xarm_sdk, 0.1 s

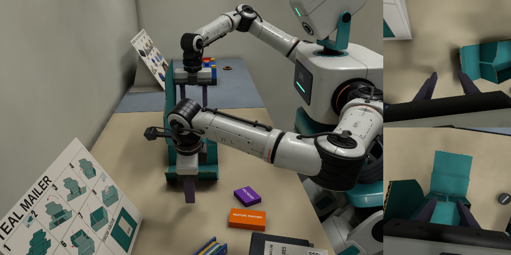R 492 -118 884, 1 0 -100, -100 0 -1, 62. L 488 289 842, 2 -35 -93, 0 -93 35, 64. Base. Camera 424 1029 1358, 7 -91 -42, -100 -5 -5
right.set_servo_cartesian([492.2, -118.2, 884.4, -179.5, -0.1, -89.9])
right.set_gripper_position(413)
left.set_servo_cartesian([488.3, 289.0, 842.2, 159.2, -1.3, 0.4])
left.set_gripper_position(428)
base.move(0.0, 0.0, 0.0)

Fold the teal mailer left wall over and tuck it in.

right.set_servo_cartesian([491.5, -116.4, 873.5, -179.8, 0.0, -89.7])
right.set_gripper_position(415)
left.set_servo_cartesian([489.0, 253.3, 840.1, 158.6, -1.6, 1.0])
left.set_gripper_position(432)
base.move(0.1, 0.0, 0.0)
